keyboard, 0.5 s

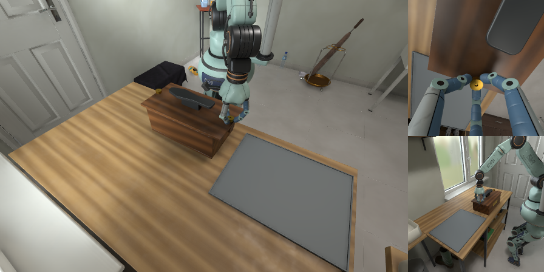R 95 418 485, -1 100 0, 64 0 76, 19, tips 0 -17 146, 15 8 146, -15 9 146. Base. Camera 561, 1 72 69, 100 -1 0

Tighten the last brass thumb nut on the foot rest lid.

> r1 e58 x15 thumb 0 2 -1 index -3 -1 -2 middle 2 -1 -1
